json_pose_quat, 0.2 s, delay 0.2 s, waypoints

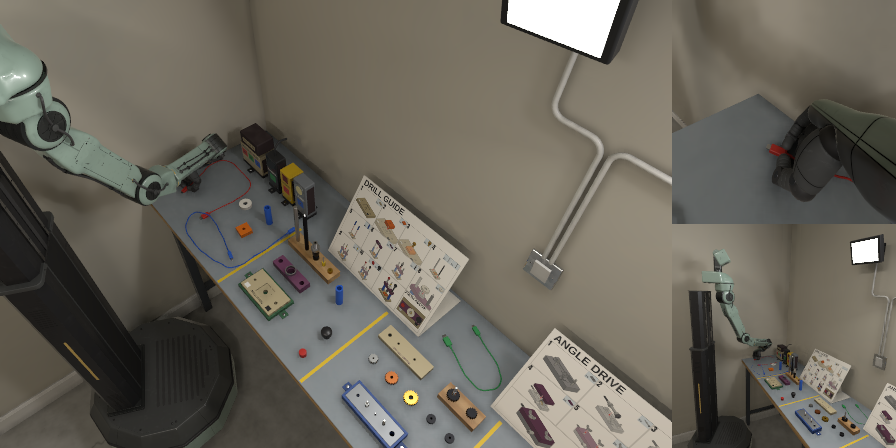R 270 418 -3, -17 -16 -97, -69 73 0, 1, tips 22 40 128, 24 68 131, 8 53 82, -13 48 73. Base. Camera 510 -985 1379, 15 62 -77, 97 -23 0
{"arm": {"position": [0.270, 0.418, -0.003], "rotation": [0.112, 0.366, -0.923, 0.045], "gripper": 0.001, "thumb": [0.022, 0.040, 0.128], "index": [0.024, 0.068, 0.131], "middle": [0.008, 0.053, 0.082], "ring": [-0.013, 0.048, 0.073]}, "base": [0.000, 0.000, 0.000]}

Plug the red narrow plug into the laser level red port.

{"arm": {"position": [0.270, 0.418, 0.003], "rotation": [0.114, 0.363, -0.924, 0.046], "gripper": 0.000, "thumb": [0.024, 0.053, 0.122], "index": [0.027, 0.054, 0.123], "middle": [0.008, 0.054, 0.076], "ring": [-0.014, 0.050, 0.068]}}
